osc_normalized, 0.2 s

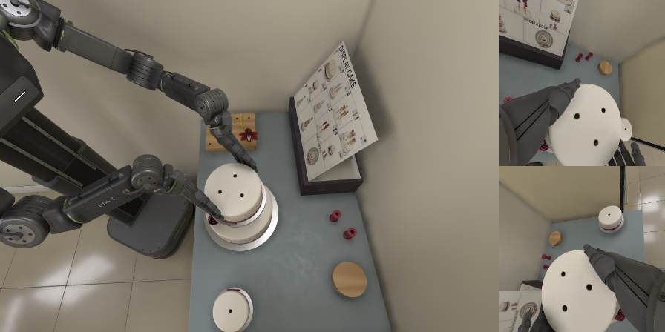R 645 88 327, 51 76 -42, 37 -63 -68, 25, tips 47 87 62, 23 121 81, 4 129 86, -15 122 81, -33 103 72. L 653 142 329, 18 -89 -41, -57 -43 69, 25, tips 47 -87 63, 23 -120 81, 4 -128 86, -15 -122 81, -33 -104 71. Base. Camera 862 -95 953, -24 39 -89, 91 40 -7

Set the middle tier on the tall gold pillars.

[-0.040, 0.042, -0.070, 0.011, -0.003, -0.033, 0.75, 0.000, 0.000, 0.000, 0.000, 0.000, 0.000, 0.000, -0.007, 0.001, 0.000, 0.000, 0.000, -0.007, -0.002, -0.004, -0.039, 0.035, -0.067, -0.002, 0.008, -0.026, 0.74, 0.000, 0.000, 0.000, 0.000, 0.000, 0.000, 0.000, 0.000, 0.000, 0.000, 0.000, 0.000, 0.000, 0.000, 0.000, 0.000, 0.000, 0.000]
